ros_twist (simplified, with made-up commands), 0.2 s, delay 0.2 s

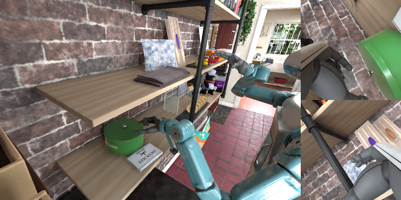R 395 -21 432, 41 91 8, 81 -40 42, 96, tips 15 -12 123, 21 106 124, 4 106 125. L 609 354 143, 83 45 -34, -48 88 -1, 40, tips 15 -9 124, 15 -84 126, 7 -43 74. Camera 232 778 524, 55 -73 -40, -79 -61 3

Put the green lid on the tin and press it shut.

finished: true
